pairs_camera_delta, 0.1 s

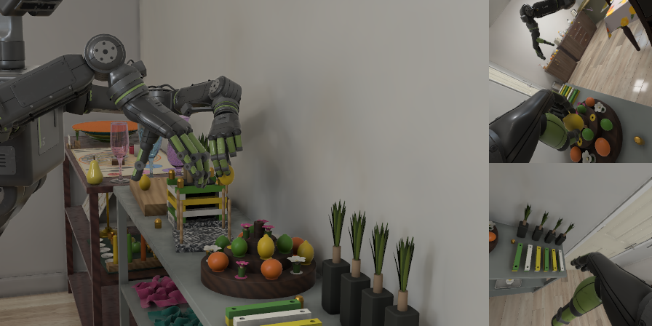R -125 22 1232, -1 98 20, 97 5 -24, 96, tips 15 -12 123, 21 106 124, 4 106 125, -13 107 122, -28 104 102. L -45 17 1736, 19 98 -3, 19 0 98, 28, tips 15 -26 124, 23 -69 125, 6 -70 125, -10 -43 56, -22 -42 51. Base. Camera 580, 1 -98 -19

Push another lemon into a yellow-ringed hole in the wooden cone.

R: position x=+0 y=+0 z=+0 | L: position x=+8 y=+34 z=-40 rotation rx=+0.0 ry=+7.3 rz=+1.5 grip=-15 thumb thumb_x=+2 thumb_y=-30 thumb_z=-11 index index_x=-1 index_y=+14 index_z=-4 middle middle_x=+0 middle_y=+15 middle_z=-6 ring ring_x=+0 ring_y=+0 ring_z=+0 little little_x=+0 little_y=+0 little_z=+0 | base forward=+0 left=+0 turn_left=+0.0
